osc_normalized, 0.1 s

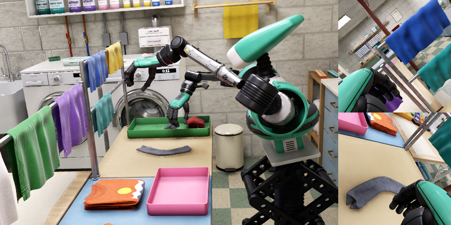R 422 -160 105, 0 1 -100, 76 65 0, 31, tips 15 23 124, 21 70 125, 4 70 125, -13 70 122, -28 72 109. L 557 175 370, 41 -10 -91, -88 22 -42, 32, tips 15 -23 124, 21 -70 125, 4 -71 126, -12 -71 122, -27 -74 109. Base. Camera 369 1550 675, 6 -96 -29, -100 -4 -8

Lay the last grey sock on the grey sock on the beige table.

[0.016, -0.068, 0.015, 0.000, -0.001, 0.072, 0.33, 0.000, 0.000, 0.000, 0.000, 0.000, 0.000, 0.000, 0.000, 0.000, 0.000, 0.000, 0.000, 0.000, 0.000, 0.000, 0.000, 0.000, 0.000, 0.000, 0.000, 0.000, 0.32, 0.000, 0.000, 0.000, 0.000, 0.000, 0.000, 0.000, 0.000, 0.000, 0.000, 0.000, 0.000, 0.000, 0.000, 0.000, 0.000, 0.000, 0.000]
